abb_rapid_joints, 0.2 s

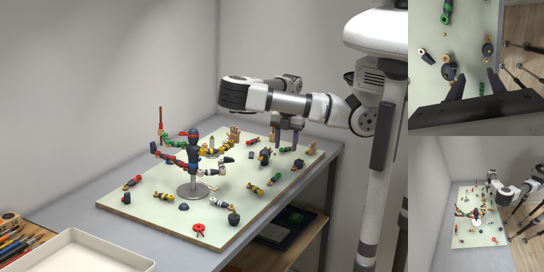R joints -41 98 96 132 88 80 -17, 564 -147 109, 0 0 -100, -96 -28 0, 50. Torso joints 668. Base. Camera -317 1373 866, 59 -71 -38, -77 -64 1
MoveAbsJ [-40.8,98.1,96.4,132.1,88.2,80.1,-17.0], vmax, fine, tool0;
g_MoveTo 49.7;
Set_torso [667.9];
Set_base [0.0,0.0,0.0];

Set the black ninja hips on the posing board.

MoveAbsJ [-34.9,96.4,99.4,132.4,91.2,78.9,-14.0], vmax, fine, tool0;
Set_base [-0.1,0.1,0.0];
